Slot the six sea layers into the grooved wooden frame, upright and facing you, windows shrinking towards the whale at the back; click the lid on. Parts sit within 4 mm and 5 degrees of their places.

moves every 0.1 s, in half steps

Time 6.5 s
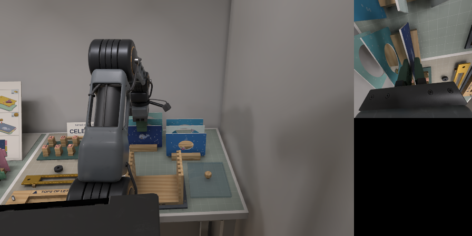C529 R466638476500600500503500400011e464546402

hold
hold
R500488500
R500466500
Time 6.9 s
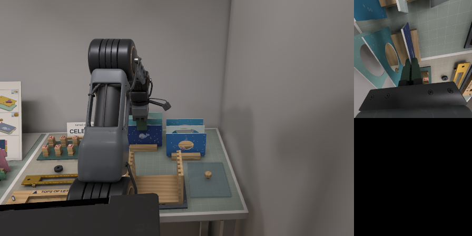C529 R466636476500600500503500400002e464546402

R501436498
R501412498
R500406496
R503416488
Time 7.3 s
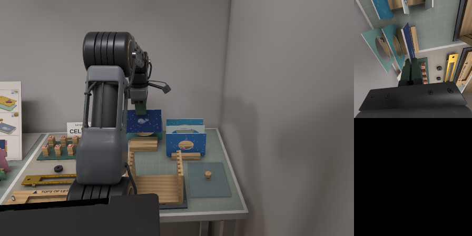C529 R466618476500600500503500400001e464541396

R508434479
R512450468500498500500
R516466453
R519480439
